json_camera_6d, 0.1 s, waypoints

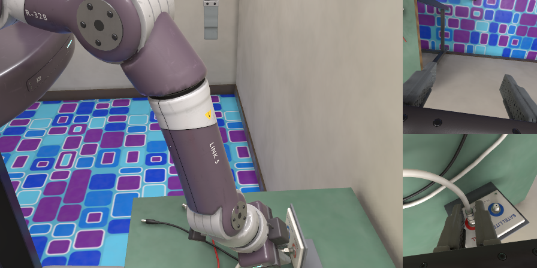R 134 204 684, 51 46 73, -6 -82 56, 19. L 22 -245 896, 1 83 55, 2 -55 83, 94. Base. Camera 1410, -1 -83 -55
{"right": {"position": [0.134, 0.204, 0.684], "rotation": [-0.858, 0.330, 0.393, -0.060, -0.824, 0.563], "gripper": 0.019}, "left": {"position": [0.022, -0.245, 0.896], "rotation": [-1.000, -0.005, 0.026, 0.024, -0.554, 0.832], "gripper": 0.094}, "base": [0.000, 0.000, 0.000]}

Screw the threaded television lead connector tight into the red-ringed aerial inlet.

{"right": {"position": [0.133, 0.204, 0.684], "rotation": [-0.857, 0.446, 0.258, -0.056, -0.579, 0.814], "gripper": 0.019}, "left": {"position": [0.022, -0.245, 0.896], "rotation": [-1.000, -0.003, 0.027, 0.024, -0.553, 0.833], "gripper": 0.094}, "base": [0.000, 0.000, 0.000]}
